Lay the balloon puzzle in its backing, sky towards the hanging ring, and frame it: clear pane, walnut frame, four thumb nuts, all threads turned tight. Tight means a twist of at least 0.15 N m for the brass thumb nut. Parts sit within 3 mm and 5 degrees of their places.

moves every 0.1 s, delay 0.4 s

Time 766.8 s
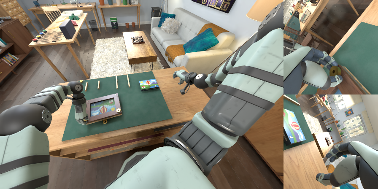C552 R559608366506591540454467582039t513513605i520565605m505565606r492534555e567511299 L417634308500600499490501599019t512478604i520447605m505446605r492464547e427556273 E466552

L500500498500500500500t500501500i500499500m500499500
Lt500504500i500495500m500495500
Lt500508499i500491500m500491499r500502503
Lt500507500i500491500m500492500r500501504
L500499499t500504500r500501504
Lr500501505
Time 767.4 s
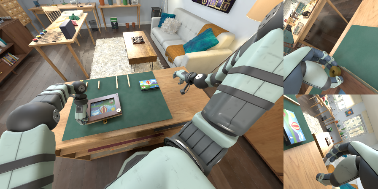C552 R559608366506591540454467582039t513513605i520565605m505565606r492534555e568511299 L417634308501600499501501600023t512480605i520445605m505444606r492464547e431557275 E466552

Lr500501504
Lr500501503
Lr500500502
hold
hold
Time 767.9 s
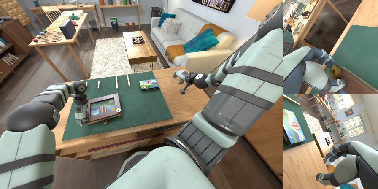C552 R559608366506591540454467582039t513513605i520565605m505565606r492534555e568511299 L417634308501600499501501600039t512487605i520435605m505435605r492465552e431557275 E466552

hold
hold
L500500497
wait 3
L500487498
L499476498500497500500
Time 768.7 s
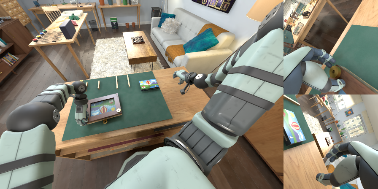C552 R559608366506591540454467582039t513513605i520565605m505565606r492534555e568511299 L417634308501600499501501600039t512487605i520435605m505435605r492466555e432557275 E466552

L493476495499487499500
L488482492497477498500
L484488491497471497500
L484493491497469497500
L484494491498469497500
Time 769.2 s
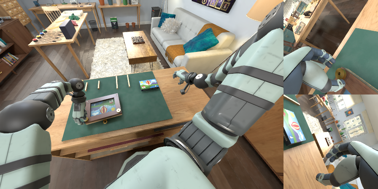C552 R559608366506591540454467582039t513513605i520565605m505565606r492534555e568511299 L416628308501600499497501600039t512487605i520435605m505435605r492466555e431553274 E466552

L485494491498470497500
L484494491499469497500
L484495491499469496500
L484495490499470496500
L484495490500470496500
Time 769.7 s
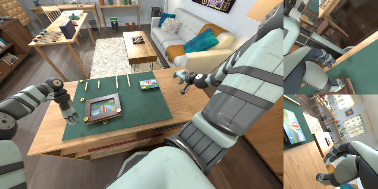C552 R559608366506591540454467582039t513513605i520565605m505565606r492534555e568511299 L408623304507600496445507583039t512487605i520435605m505435605r492466555e414551265 E466552

L484495491501469496500
L485495490501469496500
L485495490501469496500
L485494490502470497500
L485495491502470497500
